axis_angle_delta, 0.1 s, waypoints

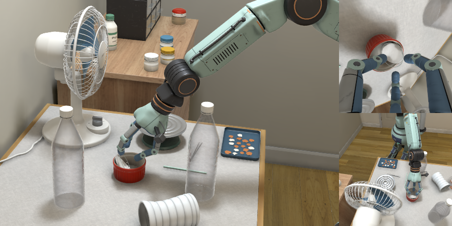R 467 555 821, 37 35 -86, 78 39 49, 40, tips 0 -28 147, 24 14 147, -24 14 147. Camera -473 1468 1596, 59 -67 -45, -73 -68 5

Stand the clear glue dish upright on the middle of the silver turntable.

position: 1.0 1.0 -0.2; rotation: -0.07 -0.52 0.85 10.5; gripper: 4.0; thumb: 0.0 0.1 -0.1; index: 0.0 -0.1 0.0; middle: 0.0 -0.1 0.0
